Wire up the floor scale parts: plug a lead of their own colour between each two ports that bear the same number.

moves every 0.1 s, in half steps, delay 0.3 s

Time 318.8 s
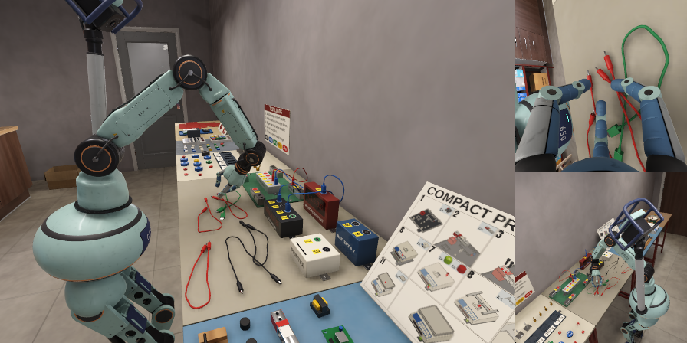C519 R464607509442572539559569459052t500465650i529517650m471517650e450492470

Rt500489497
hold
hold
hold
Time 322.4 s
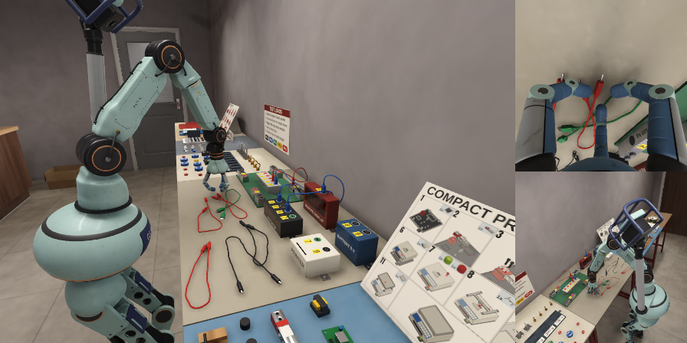C519 R458617523500600499597500523029t500477633i520511633m481511633e428481489

R500506500
hold
hold
hold
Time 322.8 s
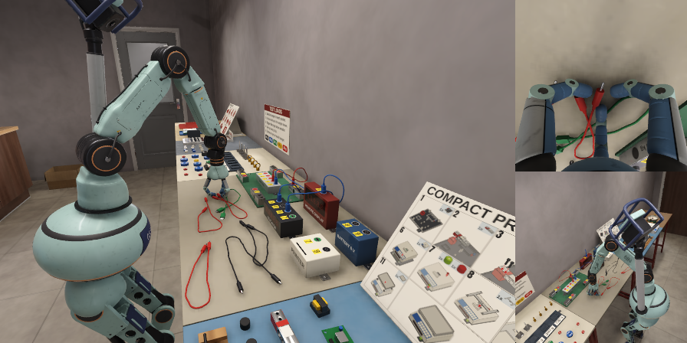C519 R458621523500600500597500523029t500477633i520511633m481511633e430483491

Rt500506500i496497500m504497500
hold
Ri496498500m504497500
Rt500499500i495498500m500500499
Ri496498500m499500500
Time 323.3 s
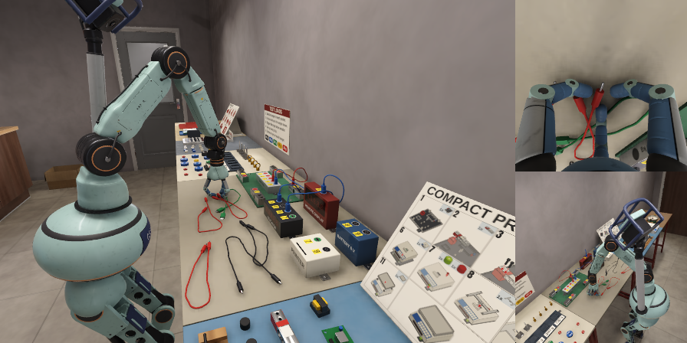C519 R458621523500600500597500523022t500482633i517510633m483510633e430483491

Ri496497500
Ri496497500
Ri496497500
Ri495498500
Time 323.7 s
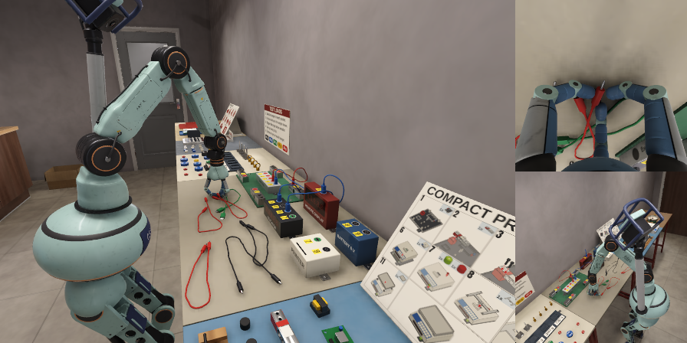C519 R458621523500600500597500523020t500481633i513508633m483510633e430483491

Ri495498500
Rt500502499i499500499m501500499
Rt500504497i497498496m505498497
Rt500507496i494496494m508496495
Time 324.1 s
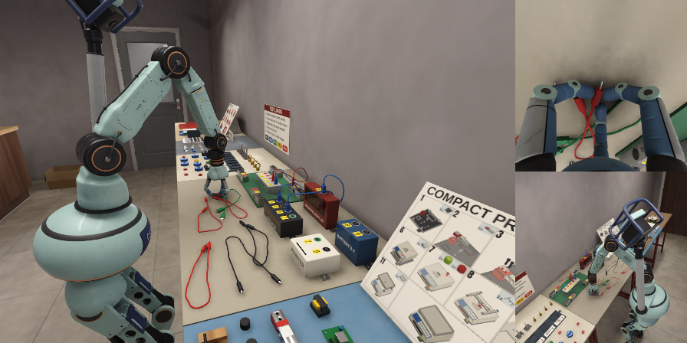C519 R458621523500600500597500523016t500480633i508505633m483510633e430483491

Rt500507497i493495494m509495495
Rt500506497i494494495m505496497
Rt500507497i495493495m502497499
Ri495494495m503497498
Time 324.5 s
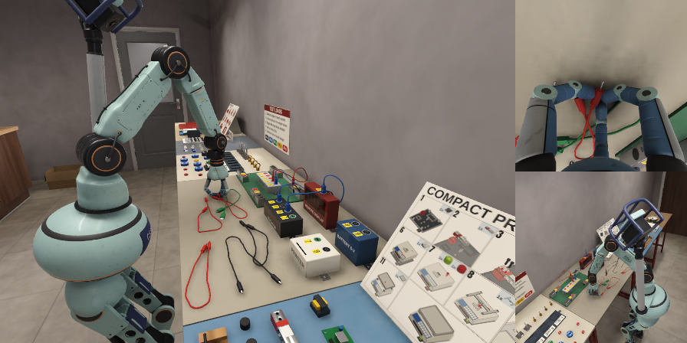C519 R458621523500600500597500523010t500483632i505505631m488508630e430483491

hold
hold
hold
hold
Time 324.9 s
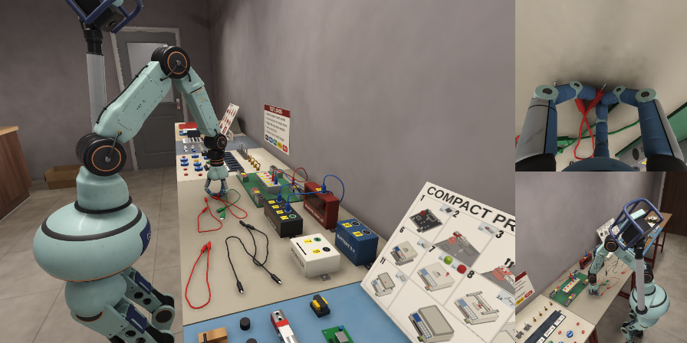C519 R458621523500600500597500523008t500483632i504506631m490507629e430483491

hold
R500492500
R500484500
R500482500
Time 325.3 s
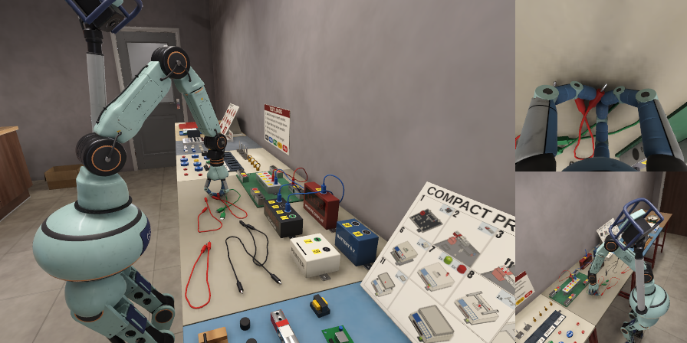C519 R458621523500600500597500523008t500484632i504506631m491507629e430483491

R500484500
R500490500
R500496500
hold
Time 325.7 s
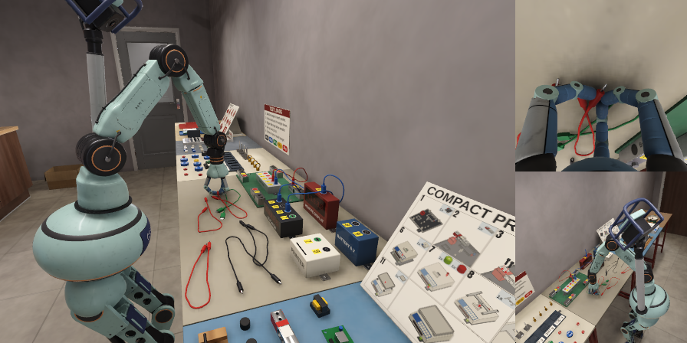C519 R458618523500600500597500523008t500484632i504506631m491507629e428481489

hold
hold
hold
hold
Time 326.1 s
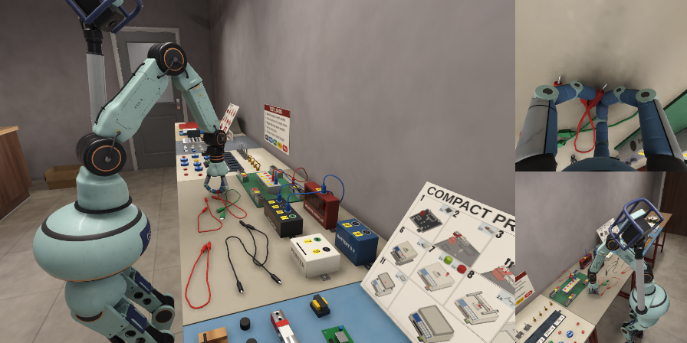C519 R458617523500600500597500523008t500484632i504506631m491507629e428481489

R494490530
R486484561500496500500
R482490577500494500500
R482500577500494500500
